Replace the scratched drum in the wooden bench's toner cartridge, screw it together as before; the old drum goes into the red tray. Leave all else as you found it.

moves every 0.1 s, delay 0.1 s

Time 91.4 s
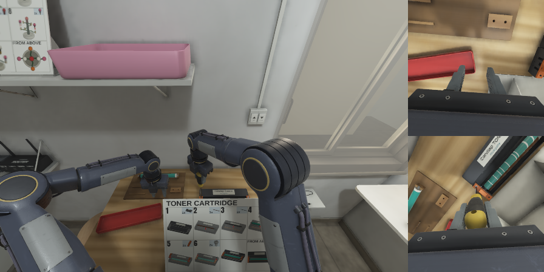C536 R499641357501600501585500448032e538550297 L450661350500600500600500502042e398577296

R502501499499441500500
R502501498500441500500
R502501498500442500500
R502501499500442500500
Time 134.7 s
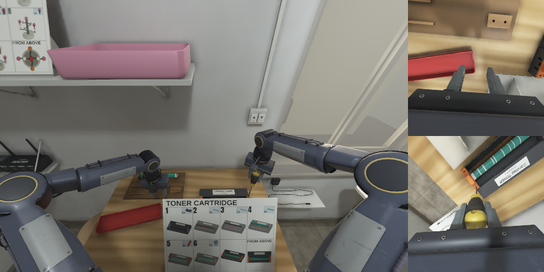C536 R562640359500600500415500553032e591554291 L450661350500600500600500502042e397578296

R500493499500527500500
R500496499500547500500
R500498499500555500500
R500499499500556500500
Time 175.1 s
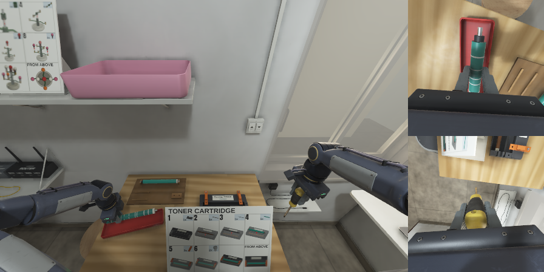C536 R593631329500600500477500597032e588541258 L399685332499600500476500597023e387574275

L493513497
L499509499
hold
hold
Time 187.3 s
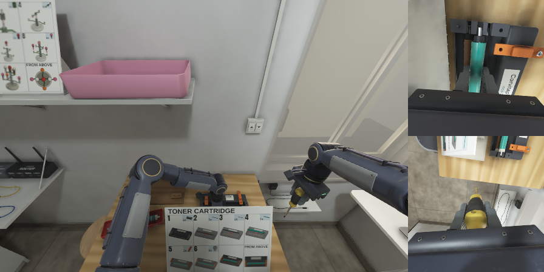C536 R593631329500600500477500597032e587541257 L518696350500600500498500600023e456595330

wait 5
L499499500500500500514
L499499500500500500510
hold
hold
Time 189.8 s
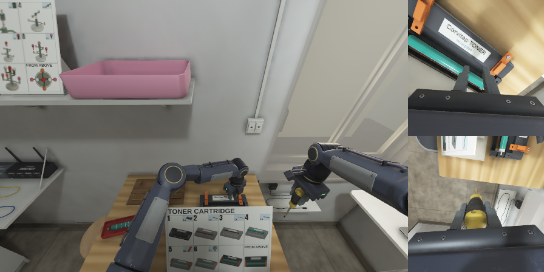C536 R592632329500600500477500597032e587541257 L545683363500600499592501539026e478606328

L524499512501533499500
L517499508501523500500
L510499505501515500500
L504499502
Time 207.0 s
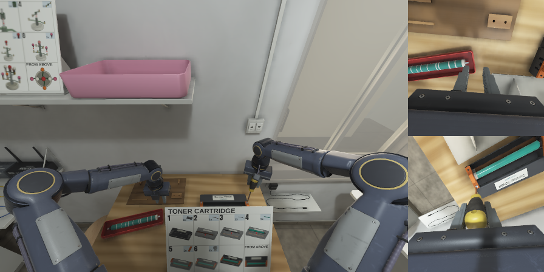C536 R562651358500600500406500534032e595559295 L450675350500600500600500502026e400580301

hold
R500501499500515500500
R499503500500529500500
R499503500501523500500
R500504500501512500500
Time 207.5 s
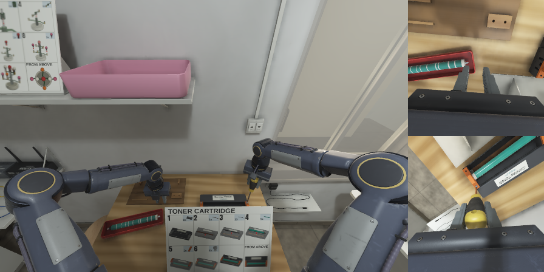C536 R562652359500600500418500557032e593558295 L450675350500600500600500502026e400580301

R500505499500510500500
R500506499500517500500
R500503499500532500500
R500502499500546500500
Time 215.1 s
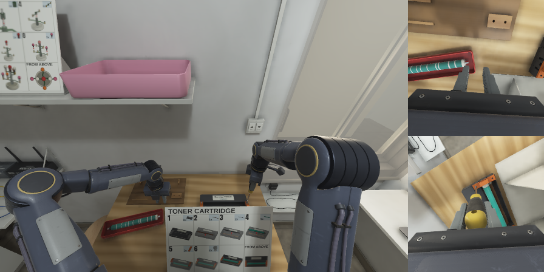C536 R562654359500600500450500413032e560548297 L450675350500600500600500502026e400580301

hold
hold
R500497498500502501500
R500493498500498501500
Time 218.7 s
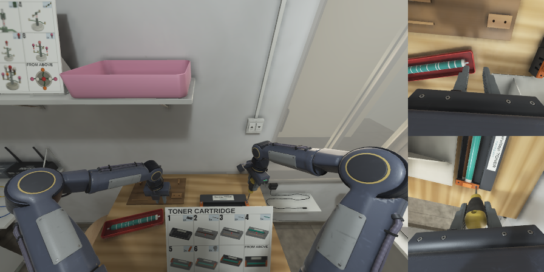C536 R562654359500600500487500599032e587555296 L450675350500600500600500502026e400580301

R500501499500559500500
R500501499500558500500
R500501499500558500500
R500501499500557500500
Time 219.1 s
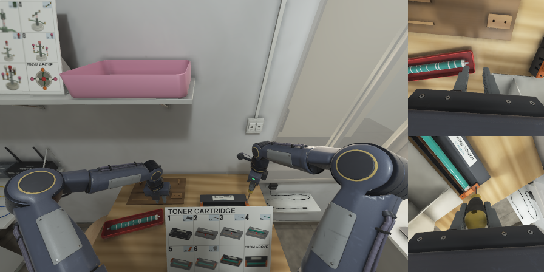C536 R562654359500600500567500574032e581553296 L450675350500600500600500502026e400580301

R500501499500558500500
R500501499500558500500
R500501498500558500500
R500501498500559500500
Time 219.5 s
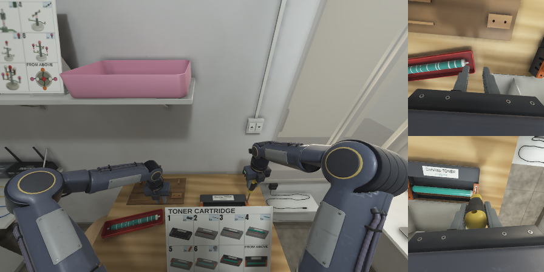C536 R562654359500600499600500498032e575551296 L450675350500600500600500502026e400580301

R500501498500558500500
R500501499500558500500e488499503
R500501499500559500500
R500501499500558500500
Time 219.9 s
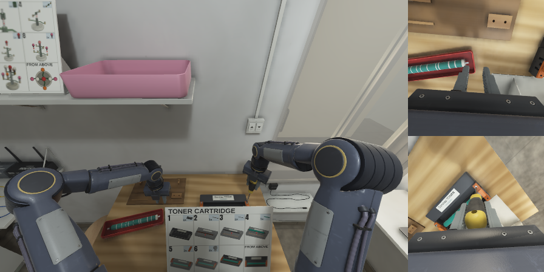C536 R562654359500600500564500423032e570549296 L450675350500600500600500502026e400580301

R500501499500557500500
R500501498500559500500
R500501498500558500500
R500501499500554500500
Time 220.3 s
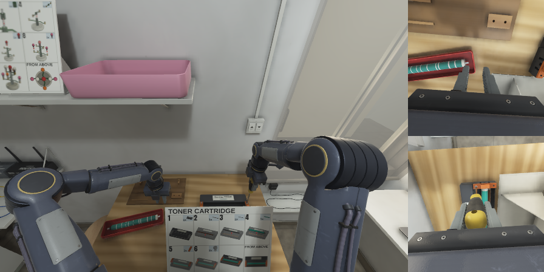C536 R562655359500600500483500401032e562548296 L450675350500600500600500502026e400580301

R500497499500531500500
R500493499500505500500
R500493498500475500500
R501496499500454500500
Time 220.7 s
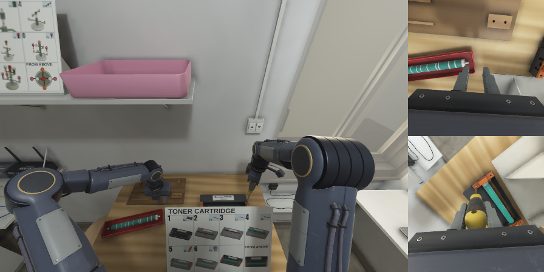C536 R562653359500600500455500410032e561547295 L450675350500600500600500502026e400580301

R501499499500445500500
R500499499500443501500
R500499499500442501500
R500499499500442500500
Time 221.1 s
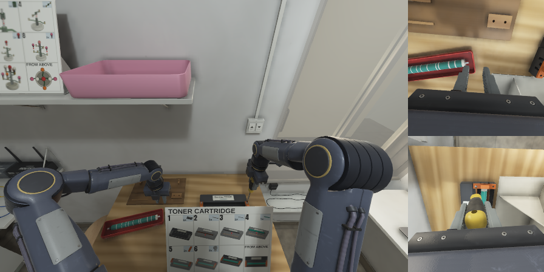C536 R562653359500600500534500406032e568548295 L450675350500600500600500502026e400580301

R500499499500442500500
R500499499500443500500
R501499499500444500500
R501499498500444500500
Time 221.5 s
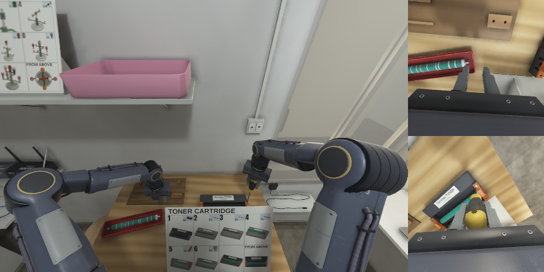C536 R562653359500600500594500465032e574550295 L450675350500600500600500502026e400580301

R500499499500443500500
R500500499500442500500
R500500499500443500500
R500499499500443500500
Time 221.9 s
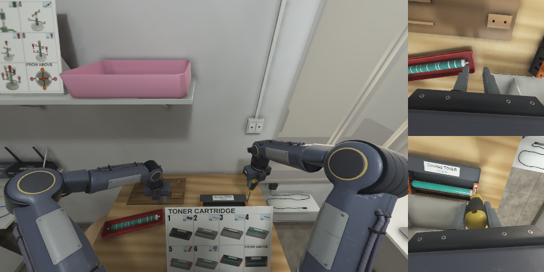C536 R562653359500600500588500548032e580552295 L450675350500600500600500502026e400580301

R500499499500444500500
R500499499500442500500
R501500499500442500500
R501499498500444500500
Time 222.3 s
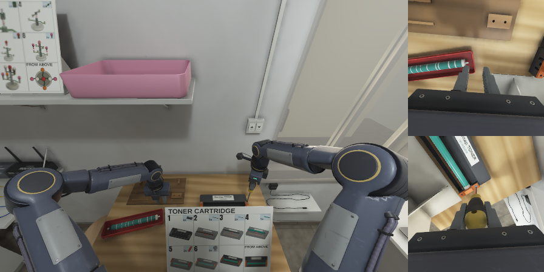C536 R562653359501600500521500598032e585554295 L450675350500600500600500502026e400580301

R500499498500444500500
R500499499500442501500
R500500499500442501500e516510502
R500500499500445500500
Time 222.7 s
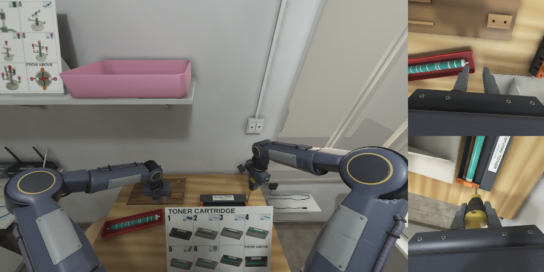C536 R562653359500600500441500581032e591557296 L450675350500600500600500502026e400580301

R500501499500462500500
R500502499500481500500
R500504499500499500500
R500505499501510500500
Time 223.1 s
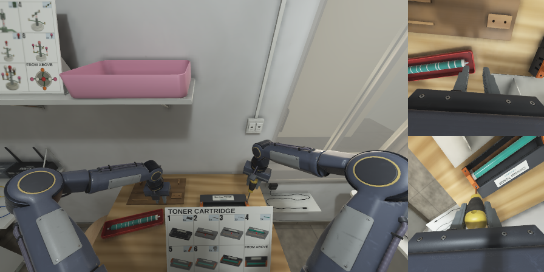C536 R562654359500600500411500546032e593559296 L450675350500600500600500502026e400580301

R500503499501509500500
R500501499500504500500
hold
hold
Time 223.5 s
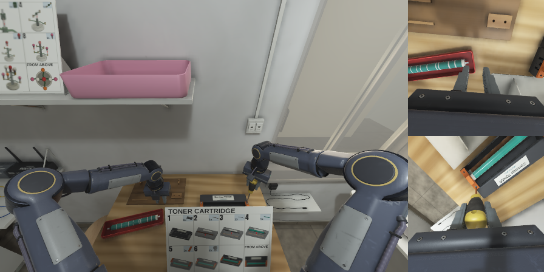C536 R562655359500600500416500554032e592559297 L450675350500600500600500502026e400580301

R500501499500524500500
R500501498500548500500
R500501498500556500500
R500501499500558500500
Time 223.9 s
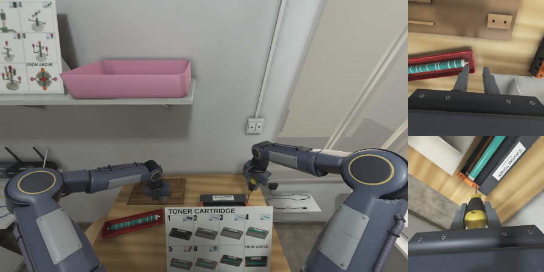C536 R562655359500600500448500585032e589556296 L450675350500600500600500502026e400580301

R500501499500558500500
R500501499500558500500
R500501499500557500500
R500501499500558500500
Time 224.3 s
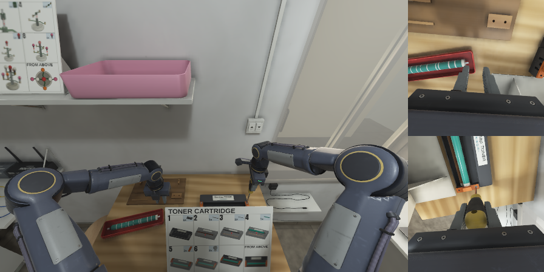C536 R562655359500600500530500596032e584554296 L450675350500600500600500502026e400580301

R500501499500559500500
R500501499500559500500
R500501499500558500500
R500501499500558500500
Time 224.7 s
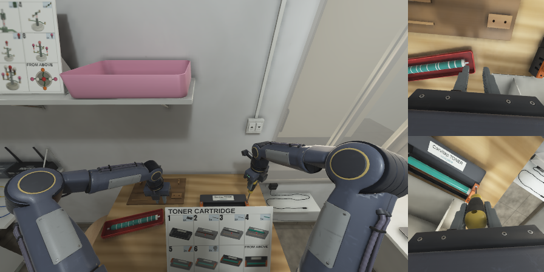C536 R562655359500600500591500540032e578551296 L450675350500600500600500502026e400580301

R500501499500559500500
R500501499500559500500
R500501499500560500500
R500501499500558500500
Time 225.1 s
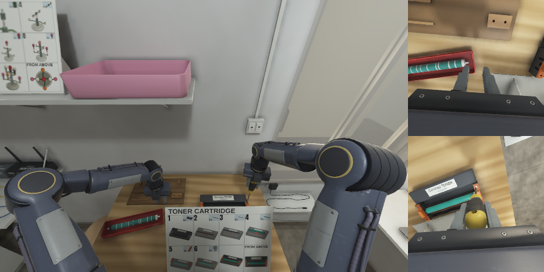C536 R562655359500600500590500456032e572550297 L450675350500600500600500502026e400580301

R500501499500557500500
R500501498500558500500
R500501498501559500500e487499501
R500501498500559500500
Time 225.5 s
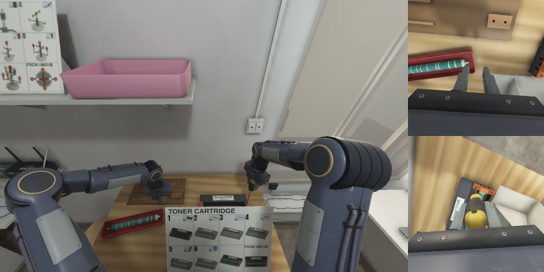C536 R562655359500600500527500404032e565548296 L450675350500600500600500502026e400580301

R501501499500559500500
R500500499500553500500
R500497499500533500500
R500493499500504500500
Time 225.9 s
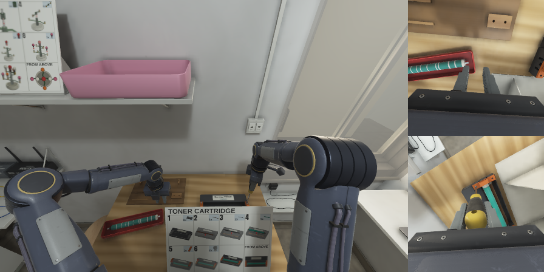C536 R562655359500600500450500413032e559548297 L450675350500600500600500502026e400580301

R500493499500475500500
R501496499500454500500
R501499499500445500500
R500499499500443501500
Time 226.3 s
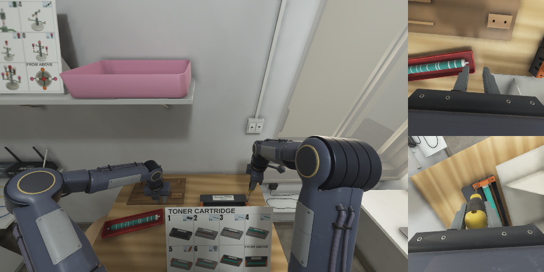C536 R562653359500600500492500400032e564548296 L450675350500600500600500502026e400580301

R500499499500442501500
R500499499500442500500
R500499499500443500500
R500499499500443500500
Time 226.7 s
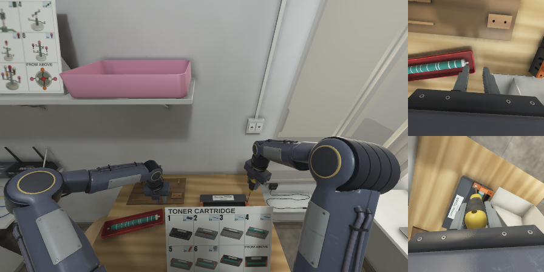C536 R562653359500600500570500429032e571549295 L450675350500600500600500502026e400580301

R500499499500442500500
R500499499500443500500
R500499499500443500500
R500499499500443500500
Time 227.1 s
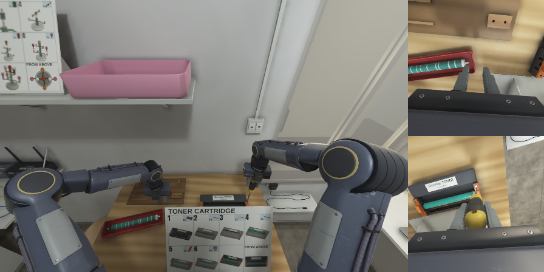C536 R562653359500600500600500506032e577550295 L450675350500600500600500502026e400580301

R500499498500443500500
R500499498500444501500
R500500499500443500500
R501500499500442500500
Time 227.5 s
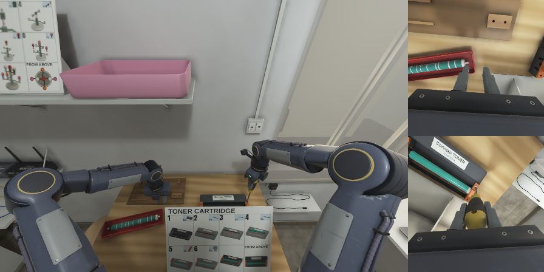C536 R562653359500600500561500579032e582552295 L450675350500600500600500502026e400580301

R500499499500442500500
R500499499500443500500
R500499498500443500500
R500499498500442500500
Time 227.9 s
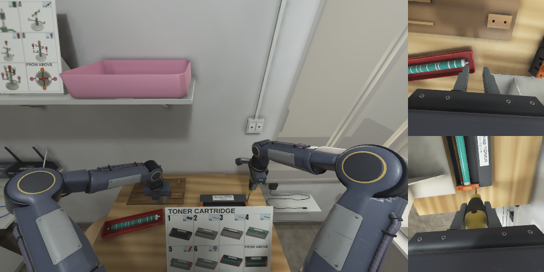C536 R562653359500600500479500598032e587555295 L450675350500600500600500502026e400580301

R500499499500443501500
R501500499500445501500
R501501499500461500500
R500502499501482500500
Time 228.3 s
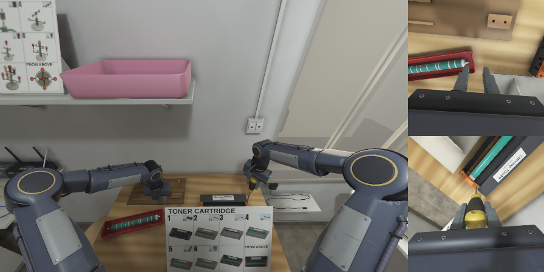C536 R562653359500600500415500553032e592558296 L450675350500600500600500502026e400580301

R500504499501500500500
R500505499500514500500
R499503499500533500500
R500501499500549500500
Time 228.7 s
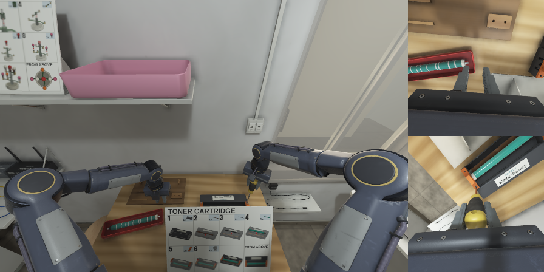C536 R562655359500600500419500558032e590557296 L450675350500600500600500502026e400580301

R500501499500557500500
R500501499500558500500
R500501499500558500500
R500501499500557500500
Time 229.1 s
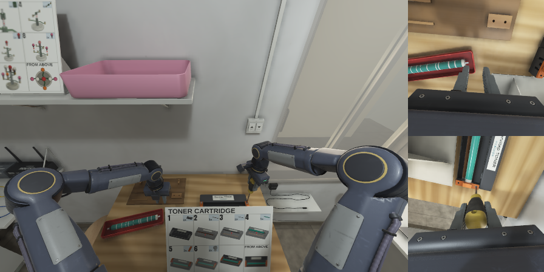C536 R562655359500600500487500599032e585554296 L450675350500600500600500502026e400580301

R500501499500559500500
R500501499500559500500
R500501499500558500500e490497502
R500501499500559500500
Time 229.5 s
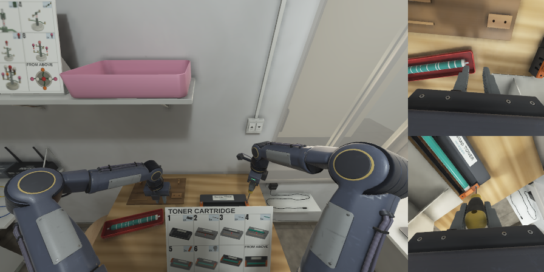C536 R562655359500600500567500574032e580552296 L450675350500600500600500502026e400580301

R500501499500558500500
R500501499500559500500
R500501499500557500500
R500501499500558500500
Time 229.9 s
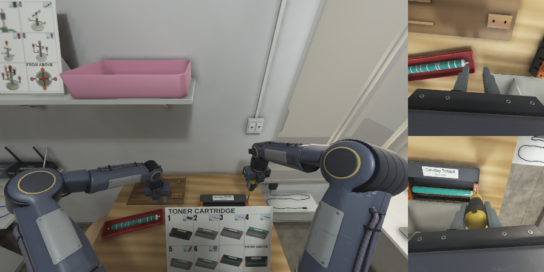C536 R562655359500600500600500498032e574550296 L450675350500600500600500502026e400580301

R500501499500558500500
R501501499500558500500
R501501499501558500500
R500501498501557500500
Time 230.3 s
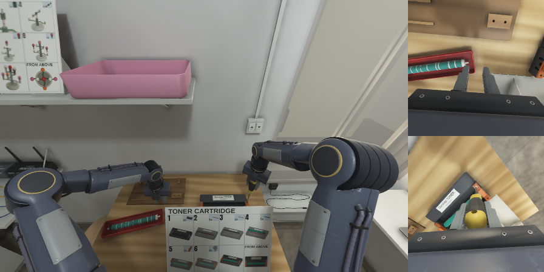C536 R562655359500600499564500423032e568549297 L450675350500600500600500502026e400580301

R500501499500558500500
R500501499500559500500
R500501499500557500500
R500501498500555500500
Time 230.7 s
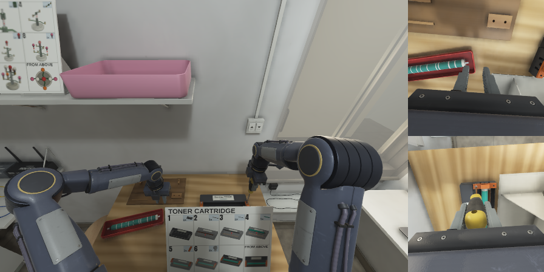C536 R562655359500600500484500401032e561548297 L450675350500600500600500502026e400580301

R500501498500535500500
R500501499500513500500
hold
hold
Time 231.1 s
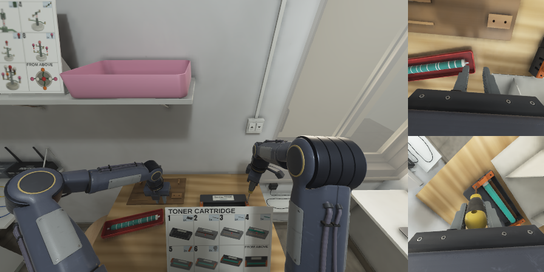C536 R562655359500600500446500416032e557548297 L450675350500600500600500502026e400580301

R500497498500501500500
R500493498500498500500
R500493499500478500500
R500497499500455500500
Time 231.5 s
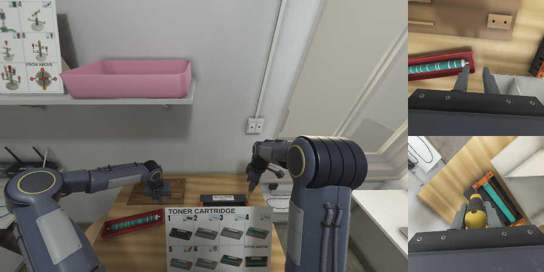C536 R562653359500600500450500414032e559547296 L450675350500600500600500502026e400580301

R501499499500444500500
R501499499500442501500
R500499499500442501500
R500499499500442500500
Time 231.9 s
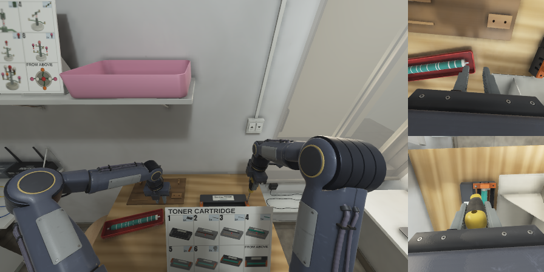C536 R562653359500600500529500404032e566548296 L450675350500600500600500502026e400580301

R500499499500443500500
R500499499500441500500
R500499499500441500500
R500499499500441500500
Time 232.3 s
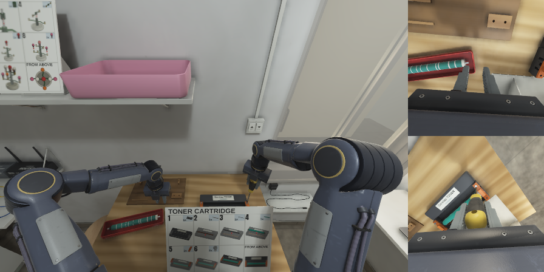C536 R562653359500600500592500460032e573549295 L450675350500600500600500502026e400580301

R500499499500442500500
R500499499500442500500
R500499498500442500500
R501499498500442500500
